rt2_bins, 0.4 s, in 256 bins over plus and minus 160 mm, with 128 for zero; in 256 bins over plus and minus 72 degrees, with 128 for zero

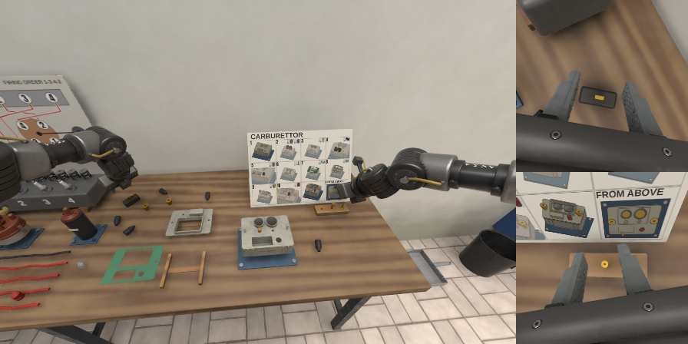R 679 -225 952, 54 24 -81, 40 -92 0, 36. L 625 613 945, 28 52 -81, 88 -48 0, 50. Base. Camera 135 10 1475, 77 9 -63, 12 -99 0

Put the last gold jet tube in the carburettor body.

0 128 130 101 128 128 128 171 128 128 128 128 128 128 140 128 128 128
